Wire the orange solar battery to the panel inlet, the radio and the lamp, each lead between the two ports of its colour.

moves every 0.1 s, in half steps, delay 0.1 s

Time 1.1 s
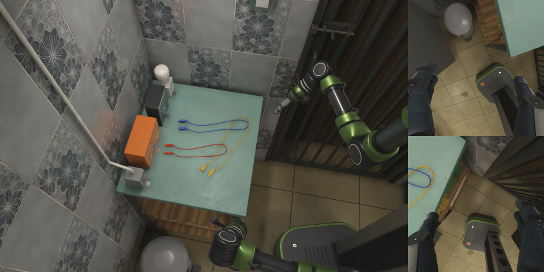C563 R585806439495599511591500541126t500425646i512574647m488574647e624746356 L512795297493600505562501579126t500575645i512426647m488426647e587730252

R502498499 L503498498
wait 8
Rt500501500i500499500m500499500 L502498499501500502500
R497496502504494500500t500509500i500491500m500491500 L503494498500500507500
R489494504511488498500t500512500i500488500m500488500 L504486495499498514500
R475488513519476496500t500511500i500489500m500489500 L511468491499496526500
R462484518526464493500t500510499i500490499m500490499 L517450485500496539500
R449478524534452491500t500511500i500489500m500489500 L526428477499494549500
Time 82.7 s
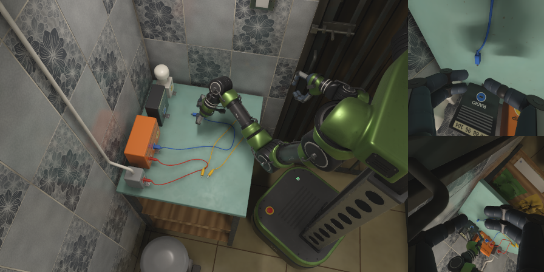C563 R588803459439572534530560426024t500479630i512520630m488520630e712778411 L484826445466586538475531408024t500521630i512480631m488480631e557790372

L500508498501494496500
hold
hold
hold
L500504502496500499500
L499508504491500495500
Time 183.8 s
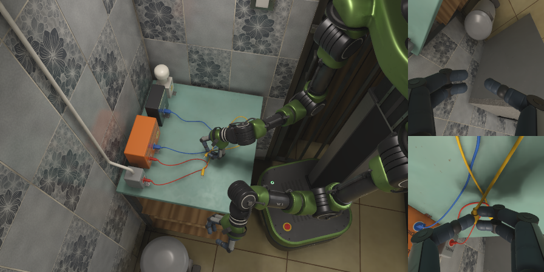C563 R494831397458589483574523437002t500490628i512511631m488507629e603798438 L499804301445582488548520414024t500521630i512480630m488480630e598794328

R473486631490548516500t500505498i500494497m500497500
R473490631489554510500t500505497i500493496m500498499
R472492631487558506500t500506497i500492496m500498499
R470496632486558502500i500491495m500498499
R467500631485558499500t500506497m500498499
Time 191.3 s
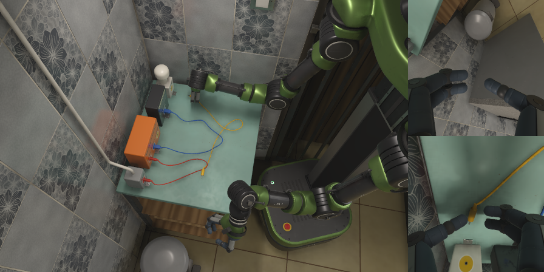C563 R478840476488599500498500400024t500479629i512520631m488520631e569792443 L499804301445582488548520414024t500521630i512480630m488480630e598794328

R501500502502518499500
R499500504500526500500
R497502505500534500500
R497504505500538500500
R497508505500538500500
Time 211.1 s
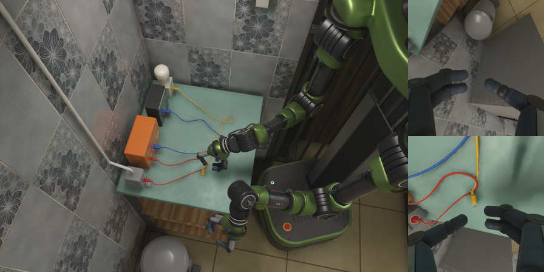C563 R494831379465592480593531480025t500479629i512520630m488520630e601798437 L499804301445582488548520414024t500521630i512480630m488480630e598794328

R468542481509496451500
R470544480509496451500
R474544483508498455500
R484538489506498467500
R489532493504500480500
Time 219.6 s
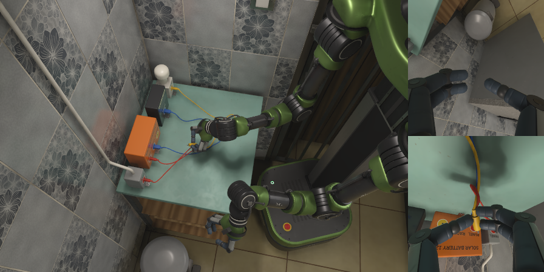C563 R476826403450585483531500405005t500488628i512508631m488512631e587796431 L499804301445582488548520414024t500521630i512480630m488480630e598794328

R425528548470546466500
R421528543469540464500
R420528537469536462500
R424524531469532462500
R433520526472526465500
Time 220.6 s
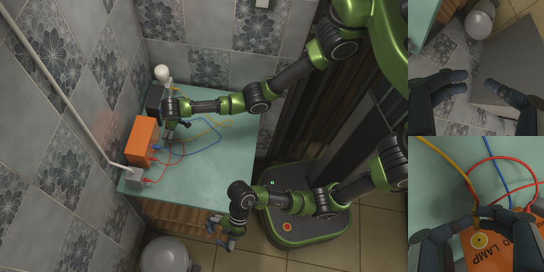C563 R450836416480592468476463410005t500488628i512508631m488512631e543777430 L499804301445582488548520414024t500521630i512480630m488480630e598794328

hold
hold
R498498501500498500500
R494498502
R489498504500496500500
R485498505
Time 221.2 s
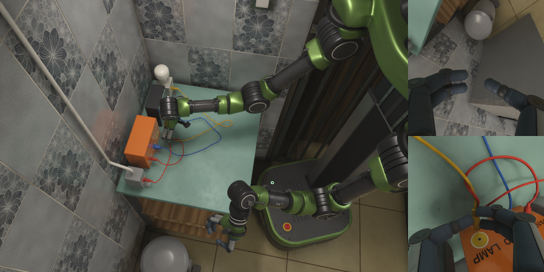C563 R450836417481592467476463410005t500488628i512508631m488512630e542776430 L499804301445582488548520414024t500521630i512480630m488480630e598794328

R483498506501496502500
R483498506
R485498505
R486498502
R488498502
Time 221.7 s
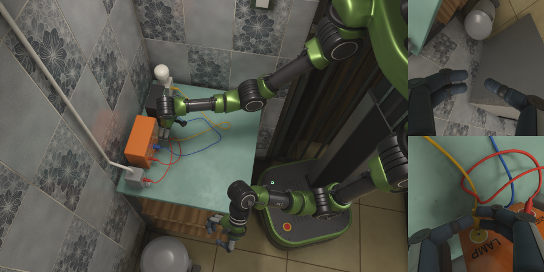C563 R446836418481592467478463410005t500488628i512508631m488511630e539773430 L499804301445582488548520414024t500521630i512480630m488480630e598794328

R490496501
R490498503
R490498503
R489498504
R490498503
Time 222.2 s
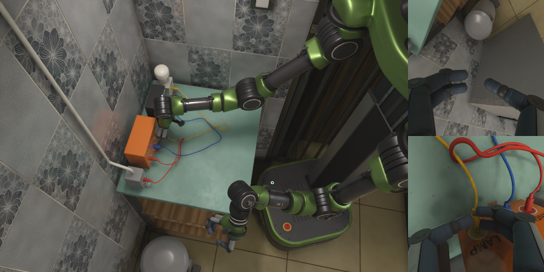C563 R444836418481592467478463410005t500488628i512508631m488511630e536771430 L499804301445582488548520414024t500521630i512480630m488480630e598794328

R492496502
hold
R494498502
R494498502
hold
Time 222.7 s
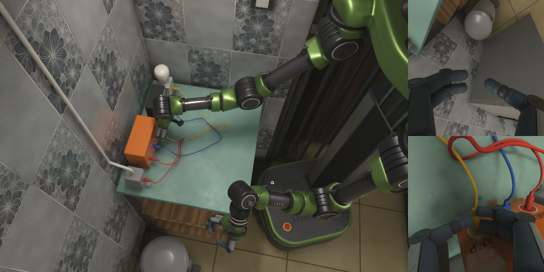C563 R443836418481592467478463410004t500488627i512508631m488511630e535770430 L499804301445582488548520414024t500521630i512480630m488480630e598794328

hold
hold
Rt500511493i500488493m500490494
Rt500514491i500486491m500488493
R493496504m500487493
R493496504
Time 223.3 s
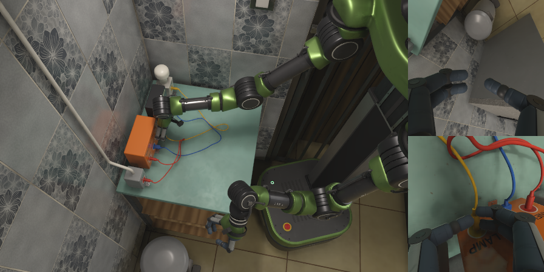C563 R443837418481593467478463410003t500489627i512508631m488511630e535770430 L499804301445582488548520414024t500521630i512480630m488480630e598794328

R491496505
R489496504
hold
R489496504
R490496503498504501500t500511494i500487492m500488493
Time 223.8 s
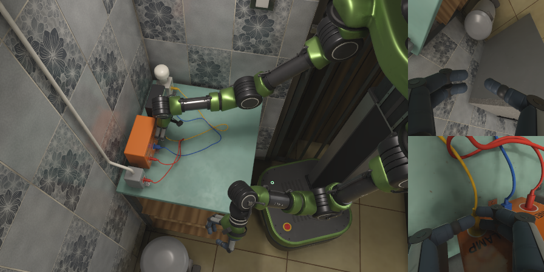C563 R442837418481593467478463410002t500490626i512508631m488511631e534769430 L499804301445582488548520414024t500521630i512480630m488480630e598794328

Rt500508496i500489493m500490494
R493496504500502500500t500506497i500490494m500492495
R493498504501496502500t500504499i500492495m500493496
Rt500502501i500494497m500495498
Rt500500502i500496498m500497499
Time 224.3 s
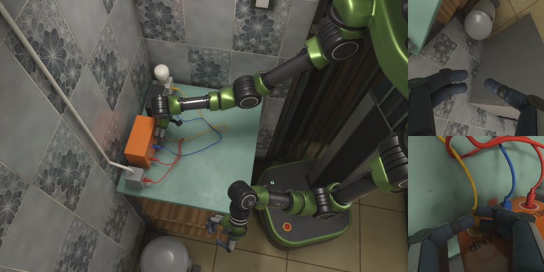C563 R441837418481593467477463410003t500489626i512508631m488511631e533768430 L499803301445582488548520414024t500521630i512480630m488480630e598794328

R492496502500502500500
hold
R494498502t500502500i500495497m500496498
Rt500503498i500494496
Rt500504498m500495497
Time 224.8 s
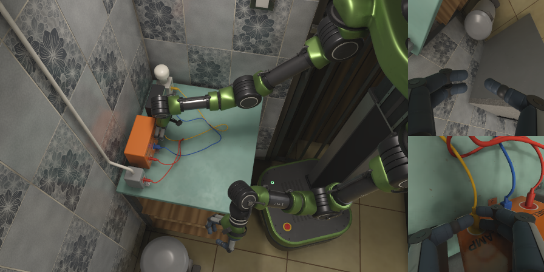C563 R441836418482593467478463410004t500488628i512508632m488511631e533768430 L499804301445582488548520414024t500521630i512480630m488480630e598794328

Ri500493496
R499498503
R504498501
R506498500t500505498i500492495m500494497
hold
Rt500506497m500493496
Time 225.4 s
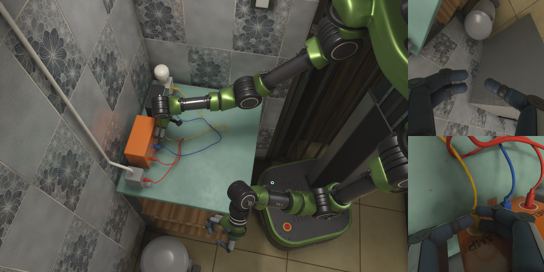C563 R441836418481592467478463410004t500488627i512508632m488511631e534769430 L499804301445582488548520414024t500521630i512480630m488480630e598794328

Rt500507497i500491494
Rt500507496
Rt500508496i500491494m500492495
hold
Rt500504498i500496496m500496497
Rt500496501i500505498m500503499
Rt500490503i500511499m500508500
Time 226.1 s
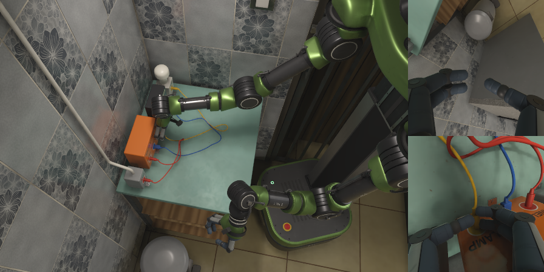C563 R442836418481592467478463410003t500489627i512508632m488511631e534769430 L499804301445582488548520414024t500521630i512480630m488480630e598794328

Rt500490503i500512500m500509500
Rt500492502
R502498499t500497500i500504500m500503500
hold
hold
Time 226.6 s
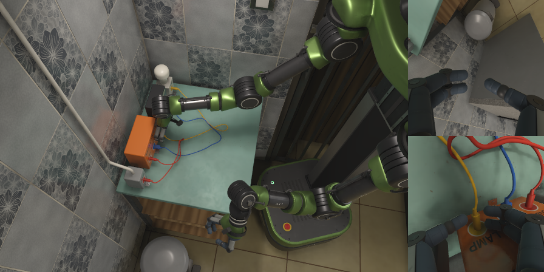C563 R442836418481592467478463410024t500479629i512520631m488520631e534769430 L499804301445582488548520414024t500521630i512480630m488480630e598794328

R505492503
R508484504499500503500
R516472505500496506500
R529464505504492511500
R549452501509484520500
R570444496512478530500
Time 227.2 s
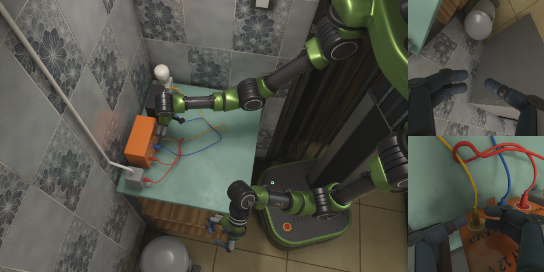C563 R444832419478592467481463409024t500479629i512520631m488520631e538773431 L499804301445582488548520414024t500521630i512480630m488480630e598794328

R589436490517470539500
R603434485520466542500
R610430483524462541500
R614430482525462538500
R614430482528462535500
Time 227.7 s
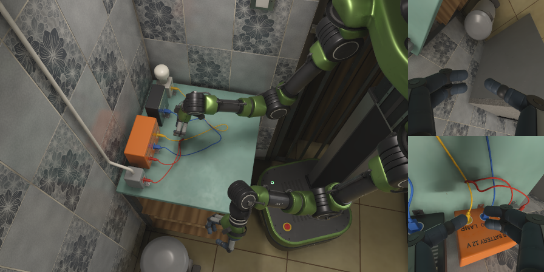C563 R463819417461588472511475404024t500479629i512520631m488520631e565790431 L499804301445582488548520414024t500521630i512480630m488480630e598794328

R612432482531460532500
R606438482537460528500
R600444484542458524500
R584458485540460520500
R566470489539464515500
